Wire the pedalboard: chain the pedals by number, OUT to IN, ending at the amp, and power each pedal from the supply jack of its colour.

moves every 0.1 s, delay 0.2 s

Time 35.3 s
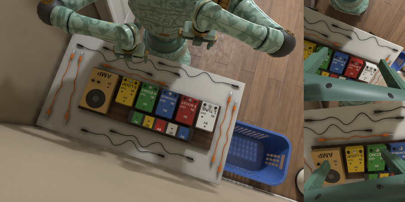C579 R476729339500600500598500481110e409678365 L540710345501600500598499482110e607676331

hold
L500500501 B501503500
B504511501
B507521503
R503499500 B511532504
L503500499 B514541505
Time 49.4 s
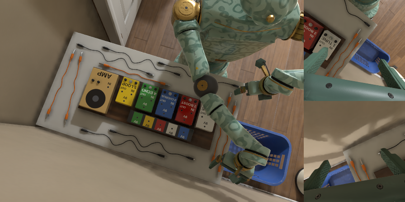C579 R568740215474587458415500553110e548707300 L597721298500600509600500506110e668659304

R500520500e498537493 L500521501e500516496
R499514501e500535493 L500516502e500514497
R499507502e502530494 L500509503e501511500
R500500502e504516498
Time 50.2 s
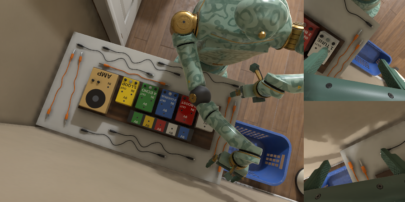C579 R568749216474587458415500552110e548727297 L597730299499600508600500506110e668666303

R508500507502496499460 L504504505503498500460
R525498523507488496460 L511510516509493501460e515518490
R539497534511482495460e505505502 L516516523513489502460e525534482
R544498537513480496486e504497500 L518519524514488503486e528536486
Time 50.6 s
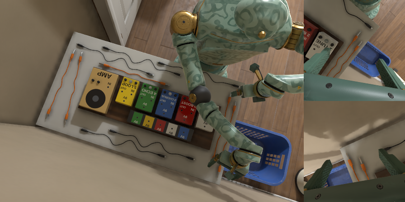C579 R573749220480589460411500545072e549730297 L599733301499599515599500511072e671670301

R543498538514479497500e506491500 L517519525514488503500e529530494
R543498540515479497500e508485501 L516518526514488503500
R544497540515479498500e511479502 L517518525514488504500
R544498540515479499500e518475502 L517519524514488505500
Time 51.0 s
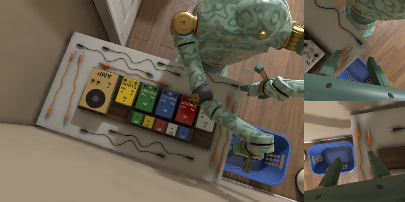C579 R592749235495597475401499516058e551727298 L607741312490593534596500529058e684683297

R535499533513483500500e517478504 L514515520511491505500
R518499517507491500500 L507507511505496502500
R504498505 L500501503501499500500
L498499500
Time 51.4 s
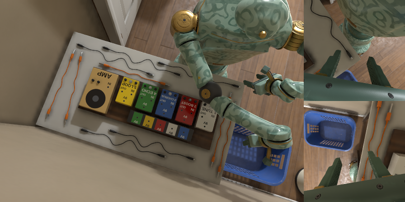C579 R607748247500600490400499493058e557719299 L613747320479586546591500541058e695692300

hold
R500500501
B500500499
B499502491
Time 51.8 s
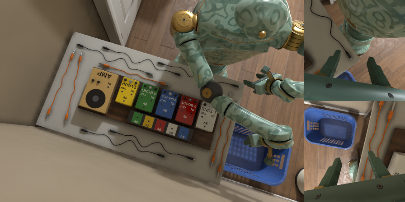C579 R607748247500600491400500492058e557719299 L612747320479586546591500542058e695692300

B497507475
B496512457
B495515446
B495516443
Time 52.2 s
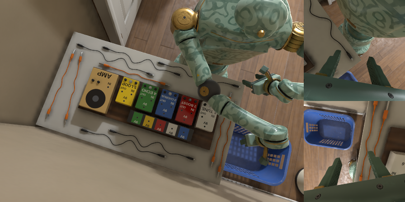C579 R599748248500600491400500500058e553719303 L610747320483586547594500535058e691692293

B496515448
B497511460
B498506477
hold
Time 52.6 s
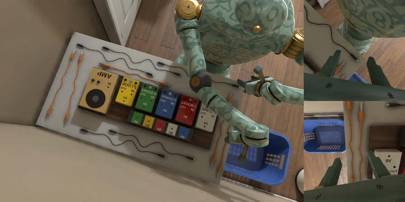C579 R583748249498600491401500515058e546719311 L605747319490586549598500520058e681692281

hold
hold
hold
hold
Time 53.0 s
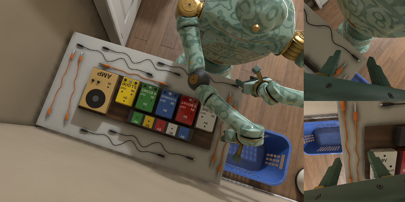C579 R581748250498600491401500516058e545719312 L604747319491586549598500519058e680692280

R496497488495500501500e498494500 L495515488507500502500
R491495475490500501500e496488499 L490531475515500503500
R490495470489500501500e496488500 L490538470517500504500
R490494473489500501500e499491500 L491538473515500504500
R493493480490500501500 L493536480511500503500
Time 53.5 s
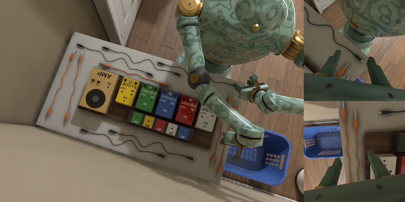C579 R578747243497598482401500516058e545715311 L601756312489578562598499519058e678705276

R495495485493501501500 L494536485508500502500
R496498491496501501500 L496537490505500501500
R499498496 L498534495502500501500
L499520499
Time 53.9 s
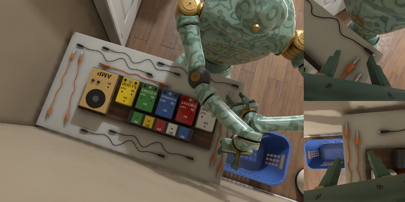C579 R575745234494596471401500517058e545713312 L598772304486566574598500518058e674718273

R501499501499500500500
hold
hold
hold
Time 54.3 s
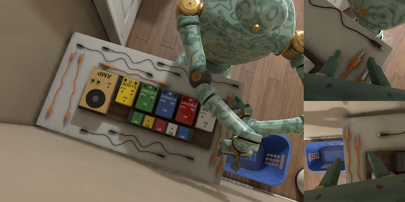C579 R575745234494595469401500517058e545713312 L598780303486565574598500518058e673721273

hold
L500499501
hold
L500499501
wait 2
L501499501500500500482
L501501501
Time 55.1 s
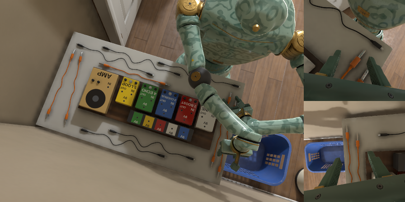C579 R575745234494595469401500517058e545713312 L598780303486566574598500518058e673721273

L501504501
L502505501
L502505501
L501505501
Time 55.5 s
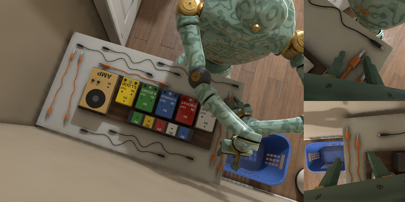C579 R575745234494595469401500517058e545713312 L599781303486565574598500518040e674722273

L500506501
L500506501
L500505501
L500504500
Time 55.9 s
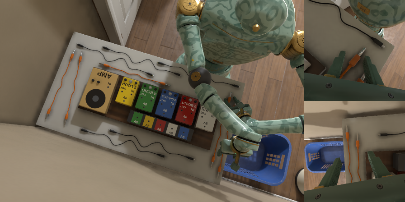C579 R575745234494595469401500517058e545713312 L599784303486565574598500518040e674724273

L500505500
L500506501
L500505501
L500499501500500500461
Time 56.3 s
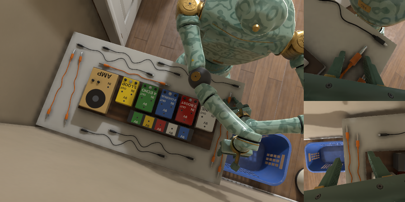C579 R575745234494595469401500517058e545713312 L599785303486565574598500518039e673725273

hold
hold
hold
hold
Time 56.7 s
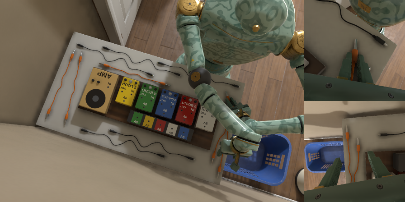C579 R575745234494595469401500517058e545713312 L599785303486565575598501518013e673725273

L500500500
R500502499499500500500 L500498499496500499500
R499509497495500501500 L499494496488500497500
R498514495492500501500 L498489493481500496500
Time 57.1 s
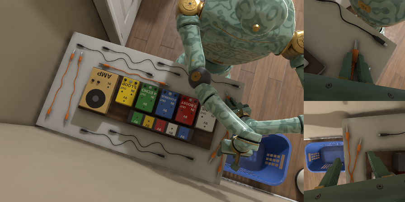C579 R575746233494595469401500517058e545714312 L599785303486567573598500518012e673724273

R497516495492500501500 L497487492479500496500
R498517495492500501500 L497487492479500496500
R499517494491500501500 L498488492479500495500
R498518494491500501500 L498490492479500495500
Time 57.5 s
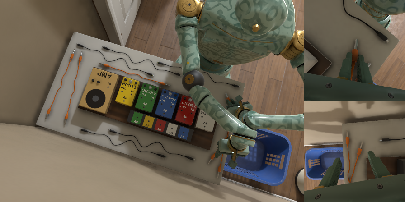C579 R574753231492590458401499517058e538722311 L598780300490586550598501518012e672713273

R497518494491500501500 L497492492479500496500
R497519493491500501500 L497493492479500496500
R497521493490500501500 L498495492478500495500
R498522494490500501500 L498496492480500495500
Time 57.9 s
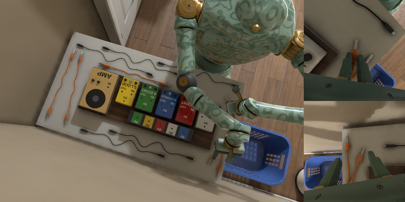C579 R573761228490584446401499517058e533730312 L596777296496598520598500518012e666701273

R498524495492500501500 L498497493483500497500
R499527496494500501500 L499497495487500498500
R500529497496500501500 L500498497492500498500
R500526499498500500500 L500499499496500499500
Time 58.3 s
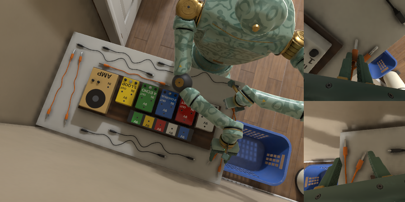C579 R572772225489576436401499517058e530738314 L595775292501600494598500518012e658693274

R500513500
hold
hold
hold
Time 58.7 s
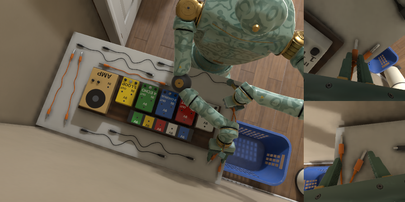C579 R572779225488575435401500517058e531741315 L595775292502600490598500518012e656691274

R500500501499500500486
R500502502
R499504504500501500500
R499504504
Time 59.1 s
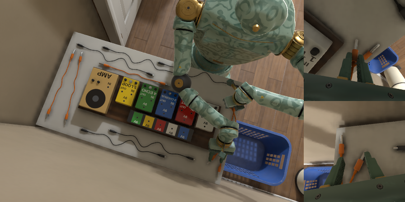C579 R572780225488574434401500517044e530742315 L595775292502600490598500518012e656692274

R500504504500501500500
R499504504
R499504504
R499504502
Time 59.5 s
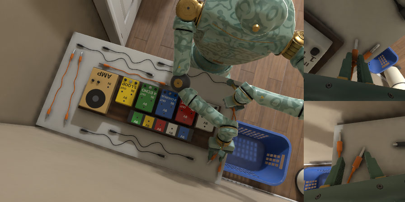C579 R572782227488575434402500518044e529744316 L595775292501600490598500518012e656692274

R500505501
R500505500
R501505500
R501505501
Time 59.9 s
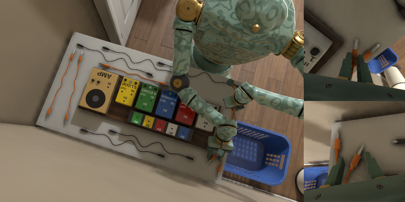C579 R571784227487574434402500518044e529745316 L595775292502600490598500518012e656692274

R500505501
R499505500
R500499500500500500460
R500499500500500500460
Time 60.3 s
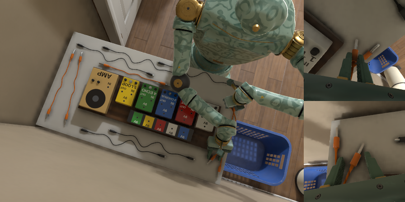C579 R572786227487574434402500518044e530745317 L595775292501600490598500518012e656691274

R500499500500500500465
hold
hold
hold
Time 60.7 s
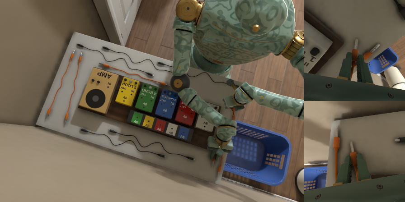C579 R572786227487574434402499518013e530745316 L595775292502600490598500518012e656692274

R499496503501501499500 L499496499499502500500
R491475511508509498500 L496479493494509499500
R483453520515517496500 L492461486489517498500
R479445526517520495500 L490455483486522498500
R477448527517521494500 L488458481486524499500
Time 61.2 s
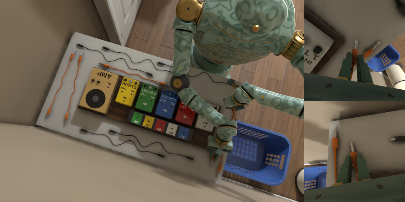C579 R569779230484580442404500527013e529741315 L594769290501599484600500508012e656686277

R474456528516523492500e495472494 L485465480487525501500
R471463531515524492500e485471496 L482471481488525502500
R469469533513525491500e470464500 L480475481489526503500
R468473534512525490500e459455504 L479478481490527504500
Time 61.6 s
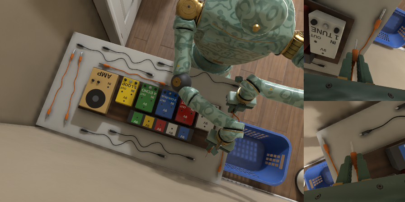C579 R559758242479592468418501557013e526730313 L588752281491594466596499472012e659681279

R467475535511526489500e455456510 L479480482491528506500
R467475535511526488500 L478480482491528507500
R468474536509526487500 L478480481491528507500
R468475536508526486500 L478480482492528508500
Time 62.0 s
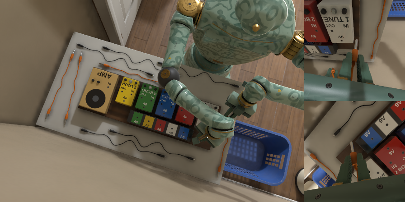C579 R545747257486598489446502584013e507712317 L578743273469587461576499435012e666690276

R468475535506526486500 L477479482493528509500
R471476532505524487500 L479481482494526509500
R482485521503515491500 L488488489496516506500
R494494508 L496495497
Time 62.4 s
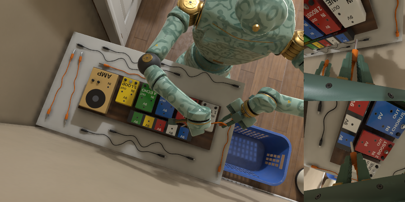C579 R532736272505600499481502598013e488704330 L568734264444578471544498410012e670701274

R500499502
hold
hold
hold
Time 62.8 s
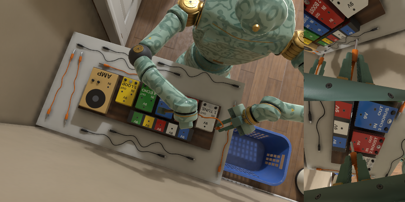C579 R529733275510599500490501599013e486703332 L566732262439575474536497407012e671702274

L500500501
L500500502
hold
hold
hold
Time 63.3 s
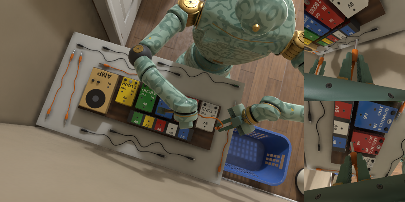C579 R529734275510599500490501600013e486703332 L566732263439575474536497407012e671702274

R505499504501510493500 L498500505
R510499507501520487500 L496500511
R511499508499524484500 L495499513
R511499508498524484500e480519517 L495499513
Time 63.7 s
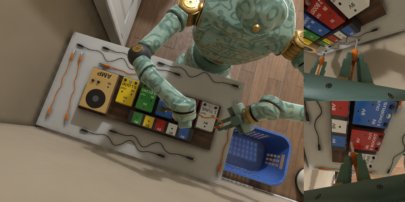C579 R531734277520598498505501600013e483705334 L565732265439575474536497407012e670702273

R512499508497523484500 L495500513
R512499507496523485500 L495500513
R512499508494523485500 L496500512
R512499508493524485500 L496500512
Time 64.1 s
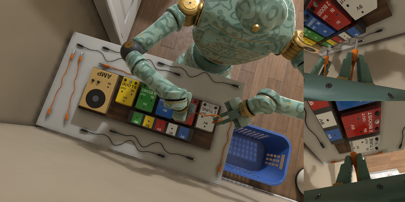C579 R536734279538591482541501591013e475712342 L563732270439575474536497407012e667700273

R512501507492523487500 L495501513
R512504506491522488500 L495503512
R511511505492518490500 L495512510
R510521503494514493500 L494523509
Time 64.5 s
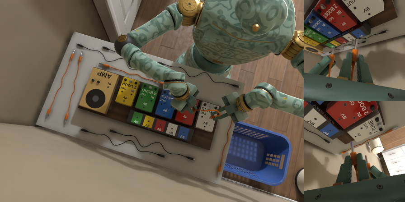C579 R541735282544578456571500571013e468719352 L561733275439575474536497407012e664699273

R509533501496509495500 L494534506
R507540500498505497500 L495542503
R504542500 L496544502
R502539500 L498539501
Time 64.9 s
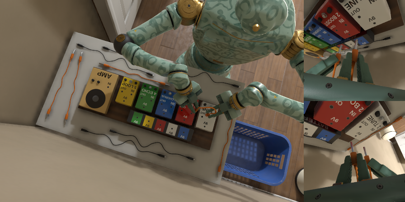C579 R545748283542572444581498559013e467729356 L558747278439575475536497407012e661707271

R501524501 L500523501
L501507501
R501500501501500500500
hold
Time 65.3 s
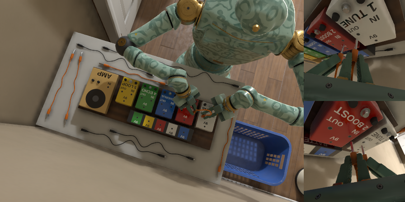C579 R546759283542572444581499559013e468736358 L558758279439575475535497407012e660714270

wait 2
L500499501
hold
L500499500
hold
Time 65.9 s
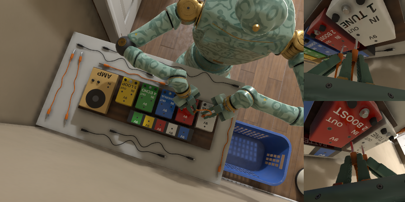C579 R546759283542572445581498559013e468735357 L558758279439575475535497407012e660714270

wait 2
R499500501 L501500501
R498502502 L503502501
R498504502 L504503502
R499504502 L505503502
R499504502 L504503501
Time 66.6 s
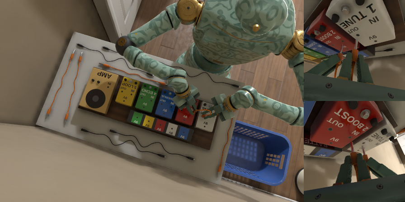C579 R545760283542572445581498559013e468736359 L559759279439575475535497407012e661715270

R499505501 L502504501
R500505501 L500505501
R500505500 L500506500
R500505500 L500505500
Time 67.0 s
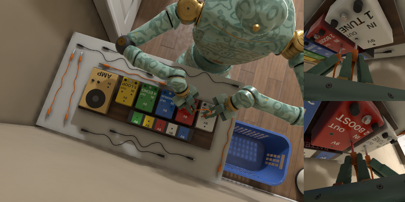C579 R545762283542572445581498559013e468737359 L560761279439575475535497407012e662716270

R500505501 L501505500
R500505501 L501505500500500500500
R500505501 L501505500
R500506501 L500507500
